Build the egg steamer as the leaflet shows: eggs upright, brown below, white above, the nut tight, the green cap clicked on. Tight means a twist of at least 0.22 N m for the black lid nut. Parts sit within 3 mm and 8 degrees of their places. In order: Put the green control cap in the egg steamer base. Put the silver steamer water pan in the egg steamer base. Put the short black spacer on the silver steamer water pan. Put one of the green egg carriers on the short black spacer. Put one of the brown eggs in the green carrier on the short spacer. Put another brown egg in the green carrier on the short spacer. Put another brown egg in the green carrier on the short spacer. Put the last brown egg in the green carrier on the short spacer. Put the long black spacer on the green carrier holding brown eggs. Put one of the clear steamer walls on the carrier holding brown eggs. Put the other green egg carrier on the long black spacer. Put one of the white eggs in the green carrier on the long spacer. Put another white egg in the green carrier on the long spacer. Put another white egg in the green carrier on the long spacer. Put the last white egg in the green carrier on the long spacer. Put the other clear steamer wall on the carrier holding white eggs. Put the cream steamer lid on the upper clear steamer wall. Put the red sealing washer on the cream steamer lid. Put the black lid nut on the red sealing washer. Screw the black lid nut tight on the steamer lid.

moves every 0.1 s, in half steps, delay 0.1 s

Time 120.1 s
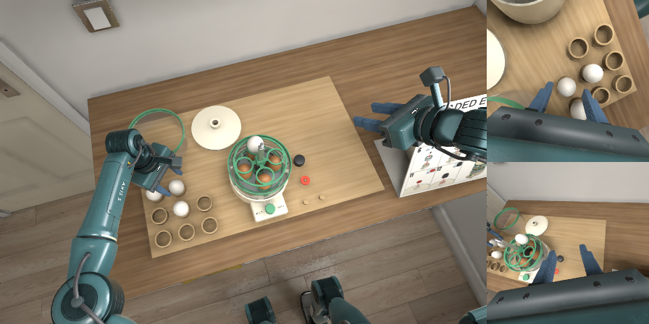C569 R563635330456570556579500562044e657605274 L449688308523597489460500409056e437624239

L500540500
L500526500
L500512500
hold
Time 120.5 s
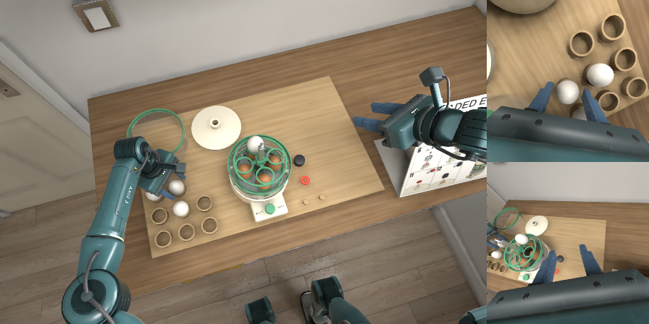C569 R563635330456570556579500562044e657605274 L449696308523597489459500409056e438628240

hold
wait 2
L500500500500500500496
hold
L500500500500500500496
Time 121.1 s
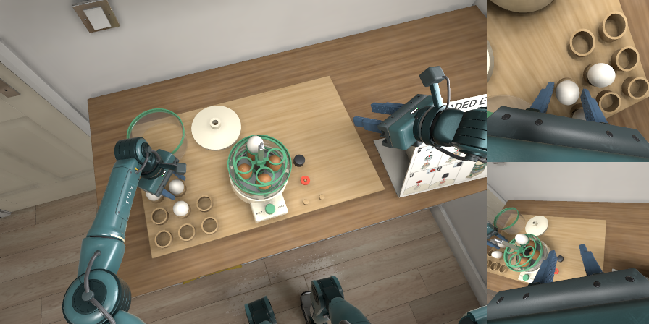C569 R563635330456570556579500562044e657605274 L449697308523597489459500409052e438628240

hold
L500500500500500500496
hold
L500500500500500500496
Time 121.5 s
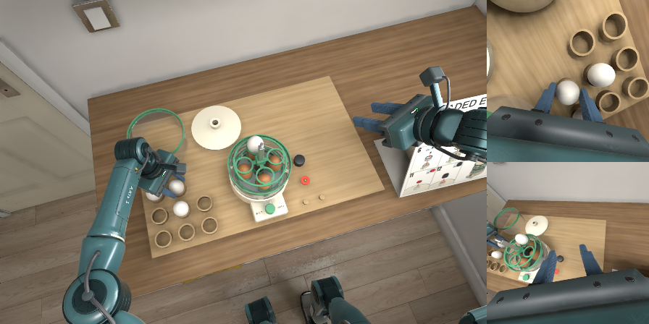C569 R563635330456570556579500562044e657605274 L449697308523597489459500409044e438628240

hold
L498500499500500500496
hold
L498500499500500500496
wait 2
L500476500
L502448501
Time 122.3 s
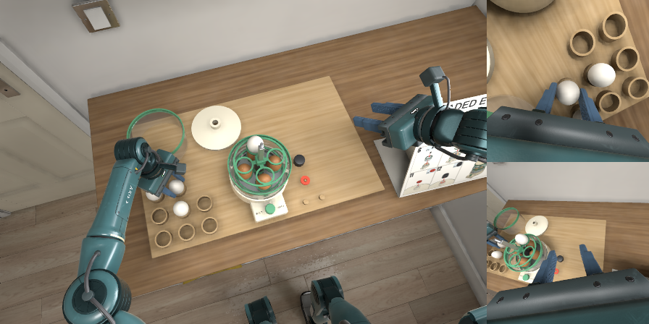C569 R563635330456570556579500562044e657605274 L449697308523597490459500409042e438628240

L516422503500492500500e490456492
L532412505498484499500e494452492
L549408506498476499500e496450492
L559412507497472497500
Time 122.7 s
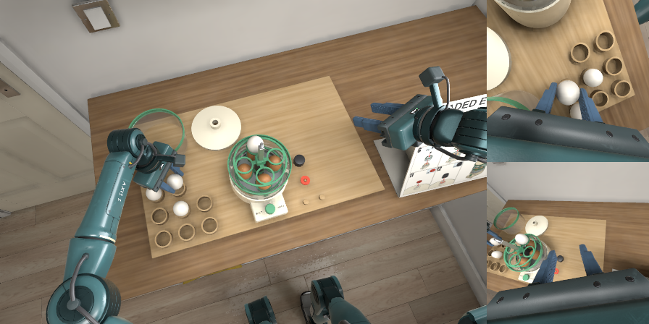C569 R563635330456570556579500562044e657605274 L452683309523597491465500406042e437620238

L567418508497468497500
L573424510497466497500
L581436510498464499500
L589450511499464497500
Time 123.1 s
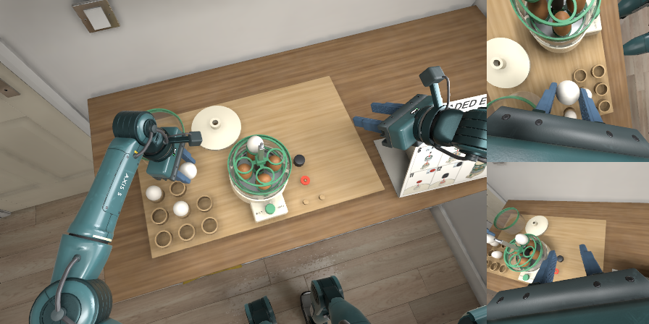C569 R563635330456570556579500562044e657605274 L466665310526596495487499401042e437612238

L597470512499464497500
L597486512497466497500
L591498512499470497500
L578504512499474497500
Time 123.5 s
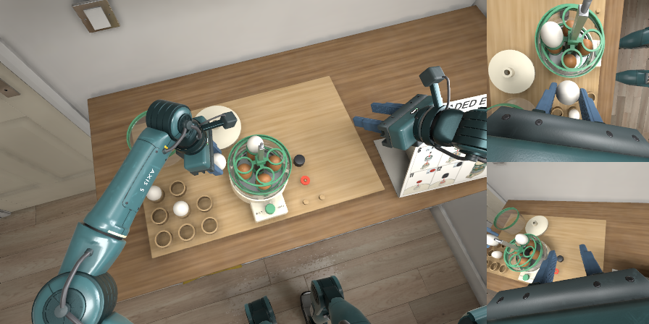C569 R563635330456570556579500562044e657605274 L485658313528596501513497401042e442608242

L556506508499482497500
L537504504501488498500e512492508
L518502502
hold
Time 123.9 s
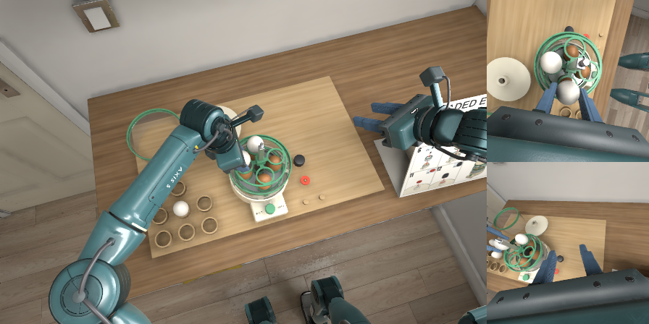C569 R563635330456570556579500562044e657605274 L498659315529596505527497404042e446607245

hold
hold
hold
L498518499498500499500
L498536499
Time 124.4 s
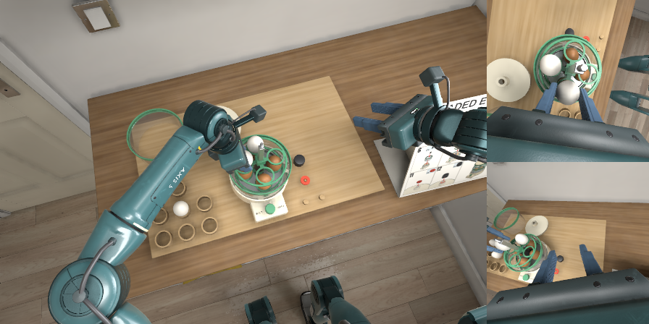C569 R563635330456570556579500562044e657605274 L499659315529595505527497404042e446606245

L500538500
L499524502
L500510500
hold
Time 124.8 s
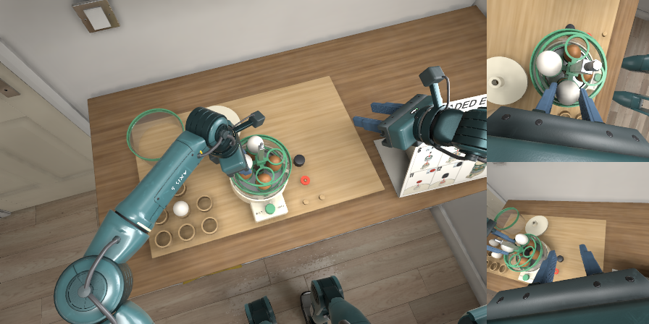C569 R563635330456570556579500562044e657605274 L499665315530595505527496404042e446609246

L500502500
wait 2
L500502500500500500514
L500502500500500500513
hold
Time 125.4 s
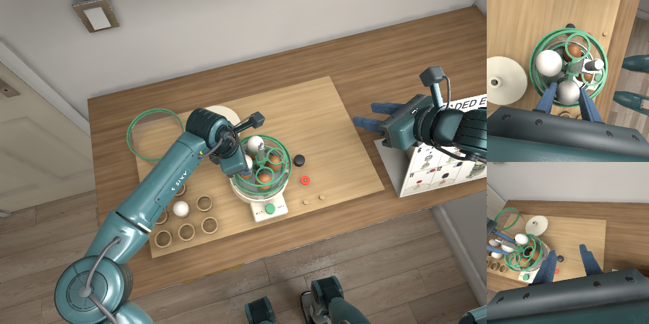C569 R563635330456570556579500562044e657605274 L499666315530595505527496404046e446609246

hold
hold
hold
L500476500
L496454499500498500500
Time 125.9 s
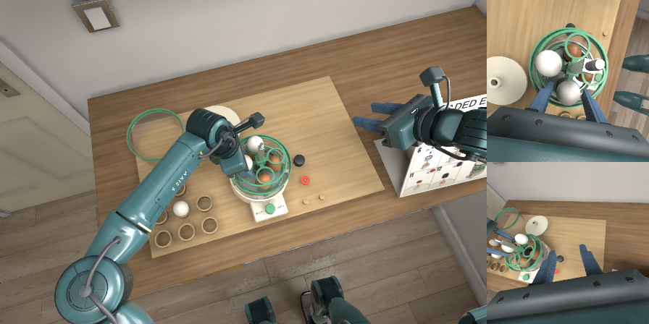C569 R563635330456570556579500562044e657605274 L499666315530595505527496404055e446610246

L480450491501490498500
L460468480504482495500
L442502472504474493500
L431534468505468491500
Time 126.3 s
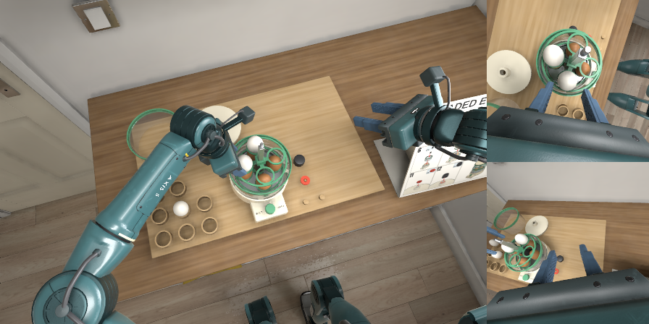C569 R563635330456570556579500562044e657605274 L493657312531595509536497407055e442606241

L425552466505466491500e436520426
L426554464507466492500
L426552464509466492500
L424552464507466492500
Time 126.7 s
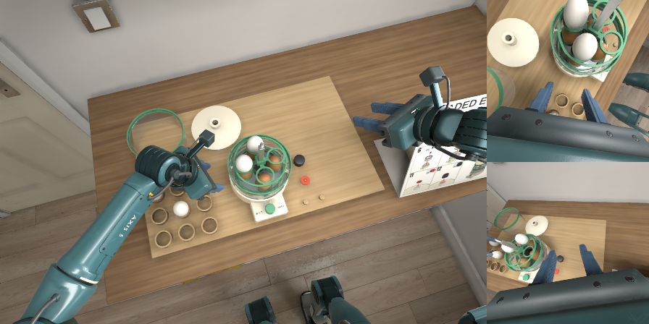C569 R563635330456570556579500562044e657605274 L478668305533592522558499418055e429610226

L423552466509468492500
L424552468508468494500
L432544471508470496500
L443538474506474496500
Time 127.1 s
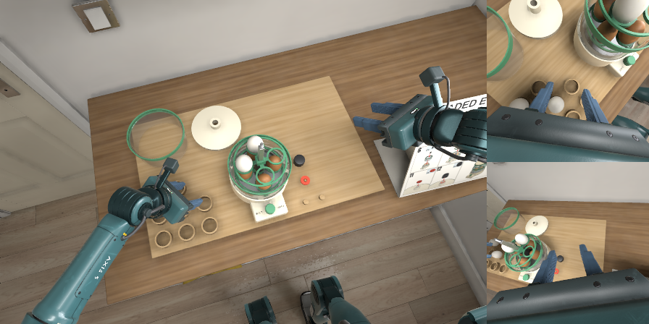C569 R563635330456570556579500562044e657605274 L461678298531588535575500434055e420617209

L460528482505482497500
L472518489503488499500
L487508494
hold
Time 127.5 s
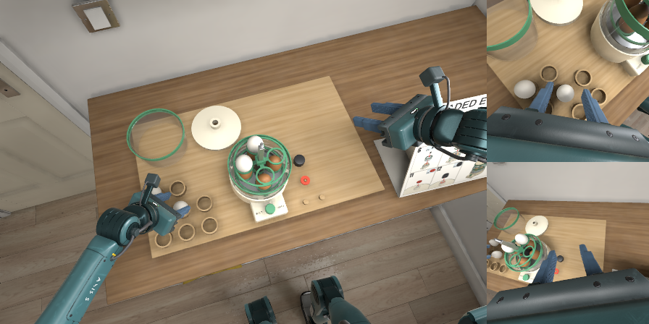C569 R563635330456570556579500562044e657605274 L453683294527587542583501444055e418620200

L500500500500500500500
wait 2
L500518500
L501538498
L501550498
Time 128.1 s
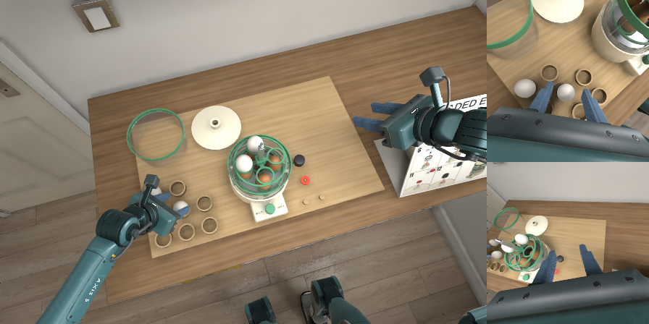C569 R563635330456570556579500562044e657605274 L453685294527587542583501444055e418620200

L502550501
L502540501e500504506
L501526498
L500510500502500501500
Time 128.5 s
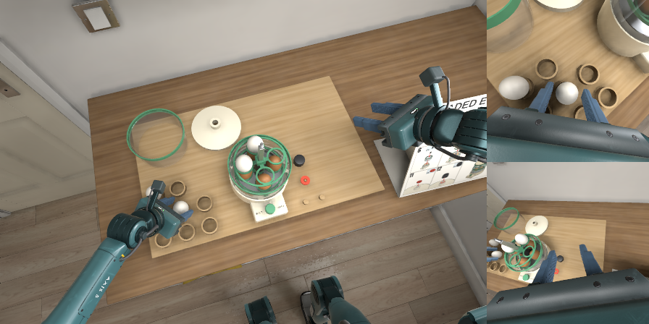C569 R563635330456570556579500562044e657605274 L454695294528587542583501444055e418623202

L500504500
hold
hold
hold
L500500500500500500496
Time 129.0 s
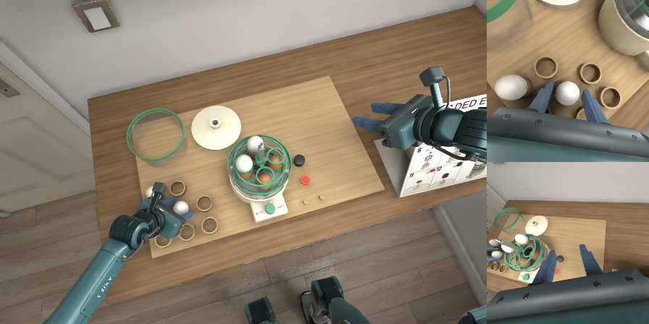C569 R563635330456570556579500562044e657605274 L453696294527586542583501444055e418623202

hold
L500500500500500500496
hold
L500500500500500500496
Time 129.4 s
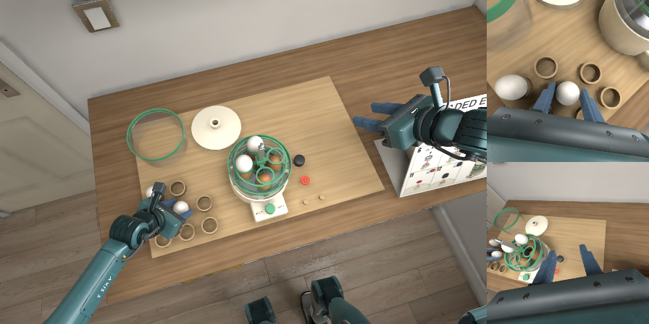C569 R563635330456570556579500562044e657605274 L453696294527586542583501444047e418623202

hold
L500500500500500500496
hold
L500500500500500500496
hold
L500500500500500500505
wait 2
L500472500
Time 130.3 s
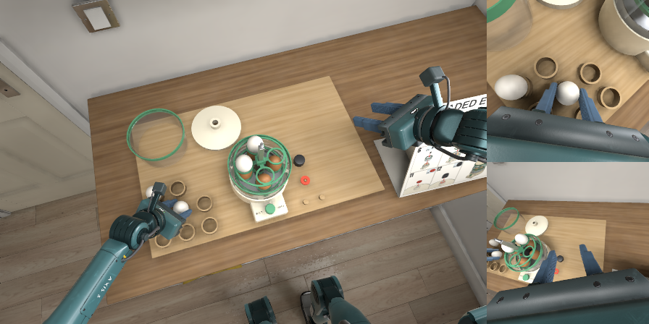C569 R563635330456570556579500562044e657605274 L454696294527586542583501444042e418623202

L503442499
L515414499500494500500
L533406496498488499500
L559416495498478499500
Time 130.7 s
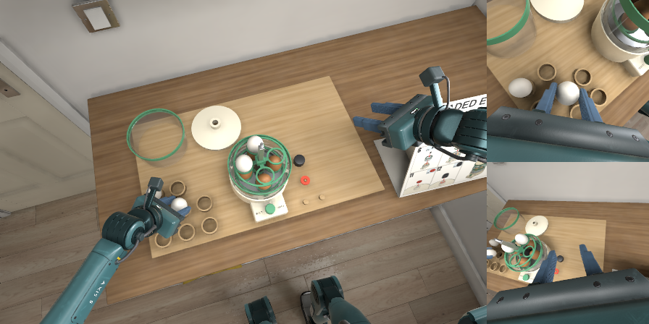C569 R563635330456570556579500562044e657605274 L456683294526586543584501446042e418620200

L580434493499470497500e506466519
L596448492501464498500
L600456492501462498500
L600460492499460497500
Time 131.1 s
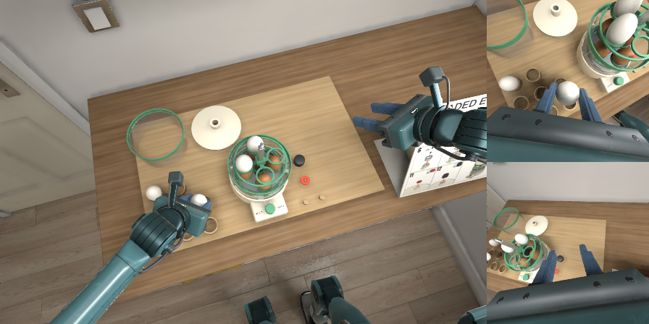C569 R563635330456570556579500562044e657605274 L473669292517586548594500466042e419613203

L598458497499460497500
L595458507499460497500
L590460522501462496500e565454600
L581462540501462496500e575454597
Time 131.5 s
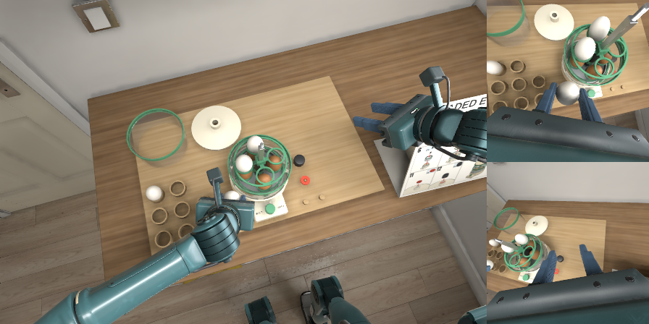C569 R563635330456570556579500562044e657605274 L493661293504586551600499494042e426606220

L571466558501462498500
L560478565499464497500
L548492563501468498500
L530510542501480498500
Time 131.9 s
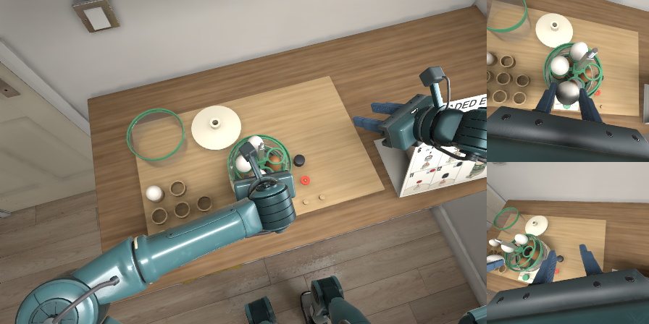C569 R563635330456570556579500562044e657605274 L508655304492586550598497521042e443598240

L514522520501492498500
L503516505
L500506500502500501500
hold
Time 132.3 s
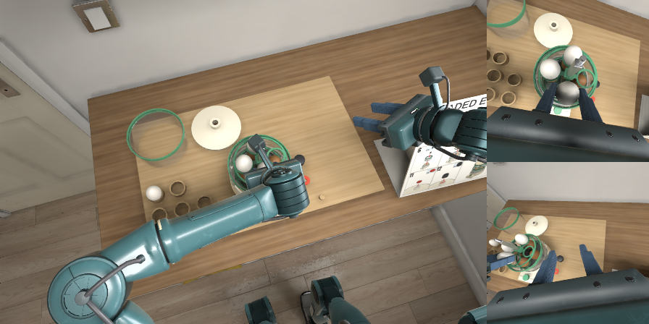C569 R563635330456570556579500562044e657605274 L511658309490586550596496527042e450600246

hold
hold
hold
L500518500
L500536500498498499500
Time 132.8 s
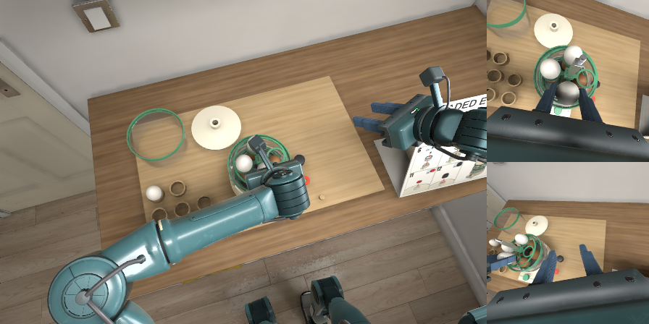C569 R563635330456570556579500562044e657605274 L511658309489586551596496527042e450600246

L500538500
L499524502500500500500
L500510500
hold
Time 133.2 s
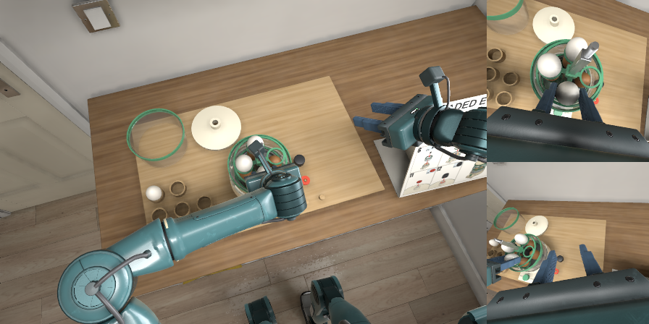C569 R563635330456570556579500562044e657605274 L511665309489586550596496528042e450603247

hold
L500502500500500500515
L500502500500500500513
L500500500
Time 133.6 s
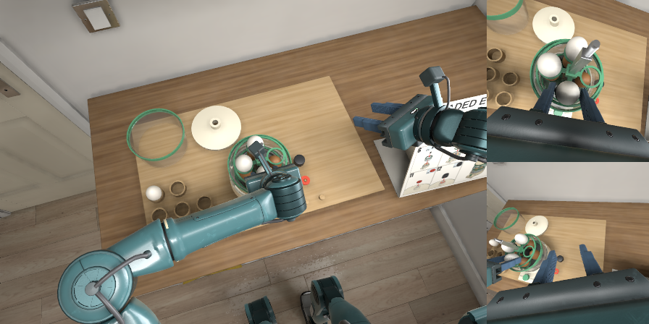C569 R563635330456570556579500562044e657605274 L511665309489586550596496528051e450603247

hold
hold
hold
L500474500e502480494
L496448501
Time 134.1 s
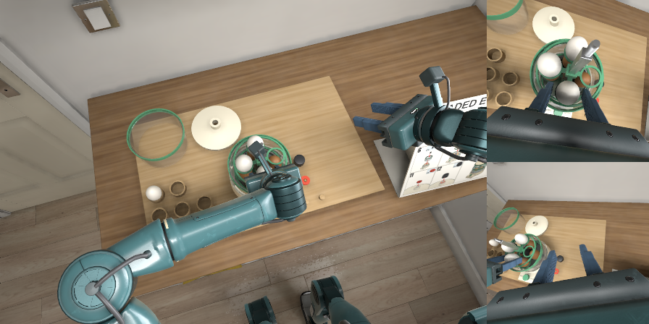C569 R563635330456570556579500562044e657605274 L511665309489586550596496528055e450603247

L471438499496494499500
L442446497492486497500
L413468496489482496500
L398492497484478497500
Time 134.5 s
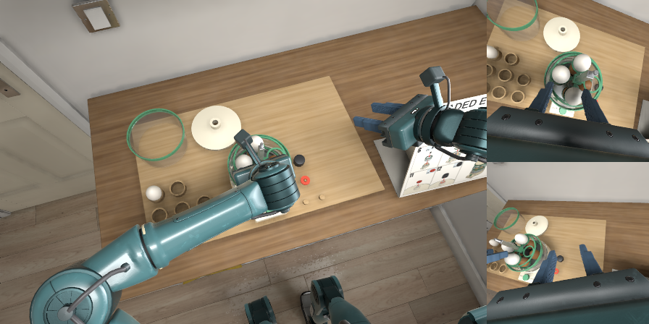C569 R563635330456570556579500562044e657605274 L503653308487588546594496534055e447598243

L390506495485476495500
L390512495485476495500e458512461
L393520493485476495500e464510463
L396528496485474493500
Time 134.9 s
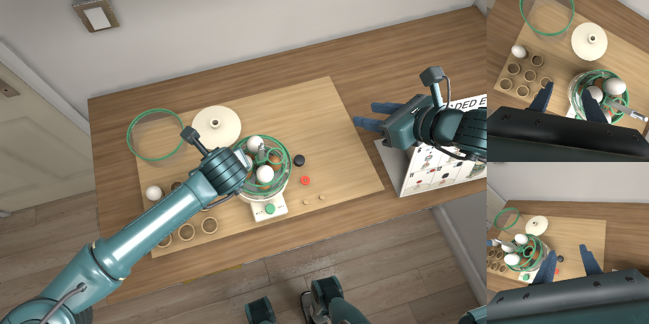C569 R563635330456570556579500562044e657605274 L480654307484593534587497550055e437600234

L400542496485474493500
L405552495485474493500
L409560495488476492500
L413564496488476492500
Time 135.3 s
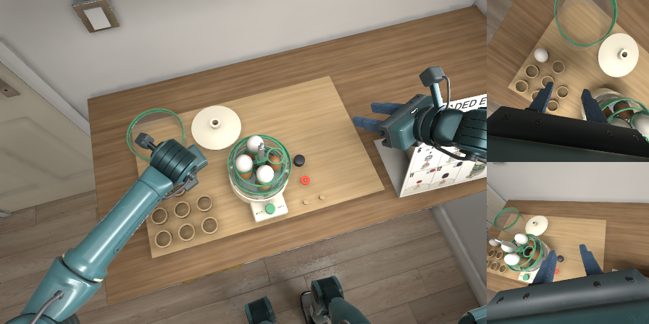C569 R563635330456570556579500562044e657605274 L459663306484597521576499565055e431605229

L415568495489476490500
L419566496489476490500
L425560496491478490500
L435552497492480493500
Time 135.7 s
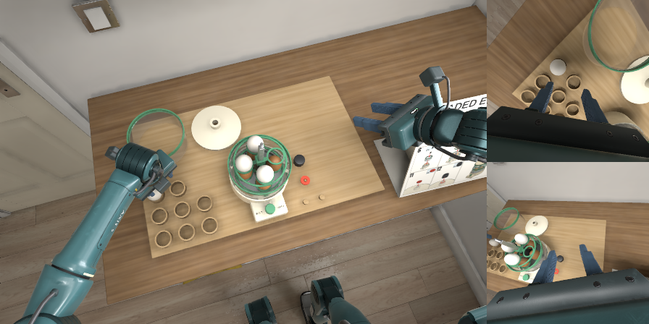C569 R563635330456570556579500562044e657605274 L441677305489599510563499577055e429613226

L452538499496486494500
L470524501497492497500
L485510499
L496504499500498500500
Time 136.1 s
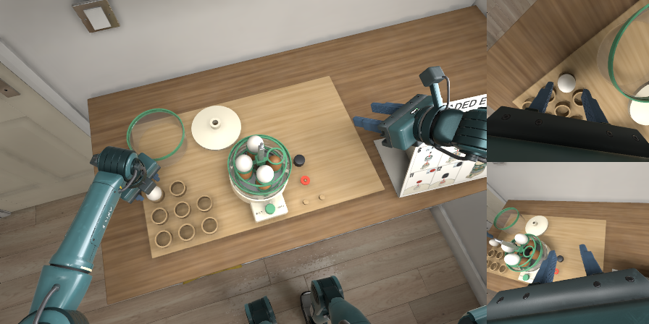C569 R563635330456570556579500562044e657605274 L432685305492600505556500583055e428617227

L500500500
hold
hold
L504518499
L505536497
